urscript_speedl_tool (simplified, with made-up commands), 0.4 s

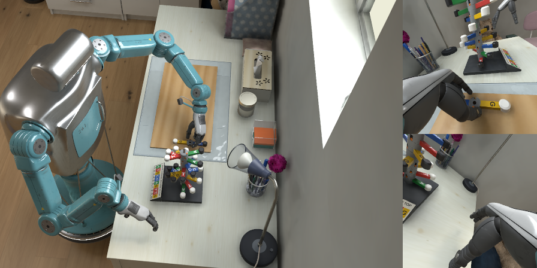R -171 1511 652, 0 100 0, 94 0 -34, 96, tips 15 -12 123, 21 106 124, 4 106 125. L 9 1595 1069, -38 91 -19, -45 0 89, 22, tips 15 -21 124, 15 -73 126, 7 -43 74. Base. Camera 1630, 3 82 57, 100 -3 0

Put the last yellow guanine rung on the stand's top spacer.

right: speedl(in_tool([0.000, 0.000, 0.000, 0.00, 0.00, 0.00]), a=5)
right: rq_move(0)
right: set_thumb([0.000, 0.000, 0.000])
right: set_index([0.000, 0.000, 0.000])
right: set_middle([0.000, 0.000, 0.000])
left: speedl(in_tool([-0.004, 0.001, 0.015, 0.00, 0.00, 0.00]), a=5)
left: rq_move(225)
left: set_thumb([0.000, -0.015, 0.000])
left: set_index([0.000, 0.018, -0.002])
left: set_middle([0.000, 0.000, 0.000])
set_base([0.000, 0.000, 0.000])
